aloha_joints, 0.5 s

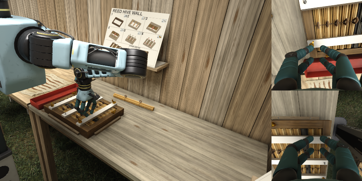R joints 81 47 -115 134 -118 72 91, 288 -131 112, 1 0 -100, -100 -3 -1, 15, tips 18 -15 131, 19 16 131, -19 16 131, -19 -16 131. L joints 86 31 -112 88 -92 66 -129, 491 135 112, -1 0 -100, -99 10 1, 15, tips 19 16 131, 19 -15 131, -19 -16 131, -19 15 131. Torso joints 814. Base. Camera -219 -768 633, 74 50 -44, 59 -81 7
[1.509, 0.545, -1.950, 1.531, -1.603, 1.160, -2.245, 0.13, 0.019, 0.016, 0.131, 0.019, -0.015, 0.131, -0.019, -0.016, 0.131, -0.019, 0.015, 0.131, 1.413, 0.814, -2.010, 2.334, -2.060, 1.263, 1.595, 0.14, 0.018, -0.015, 0.131, 0.019, 0.016, 0.131, -0.019, 0.016, 0.131, -0.019, -0.016, 0.131, 0.814, 0.000, 0.000, 0.000]

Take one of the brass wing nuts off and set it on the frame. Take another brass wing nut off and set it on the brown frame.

[1.436, 0.447, -1.951, 1.381, -1.615, 1.120, -2.658, 0.14, 0.019, 0.015, 0.131, 0.019, -0.016, 0.131, -0.019, -0.016, 0.131, -0.019, 0.016, 0.131, 1.272, 0.760, -2.044, 2.351, -2.236, 1.282, 1.950, 0.14, 0.018, -0.015, 0.131, 0.019, 0.016, 0.131, -0.019, 0.016, 0.130, -0.019, -0.017, 0.131, 0.814, 0.000, 0.000, 0.000]
